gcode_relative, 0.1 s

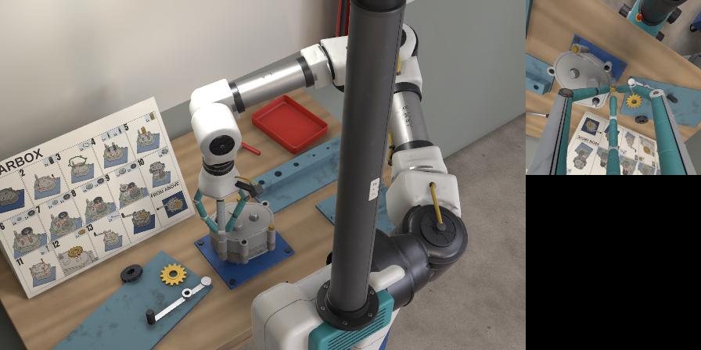R 428 -43 134, 0 0 -100, -2 100 0, 15, tips 0 -14 199, 12 7 200, -12 7 200. Base. Camera -408 406 1342, 56 -37 -74, -54 -84 1

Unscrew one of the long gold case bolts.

G91 G1 X0.6 Y0.4 Z-3.1 A0.1 B0.1 C-1.0 S15.4
